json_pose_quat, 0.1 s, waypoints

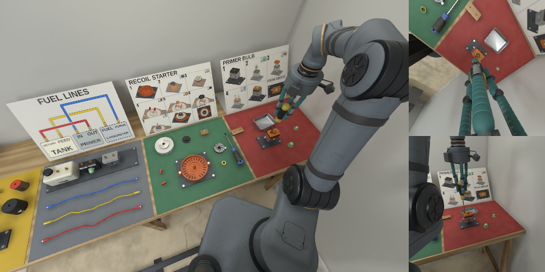R 543 33 239, -1 0 -100, 79 61 0, 32. Camera 5 191 772, 51 18 -84, 33 -94 0
{"arm": {"position": [0.543, 0.033, 0.239], "rotation": [0.004, -0.439, -0.898, -0.001], "gripper": 0.032}}

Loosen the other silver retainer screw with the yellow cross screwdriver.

{"arm": {"position": [0.544, 0.034, 0.237], "rotation": [0.003, -0.430, -0.903, 0.000], "gripper": 0.015}}
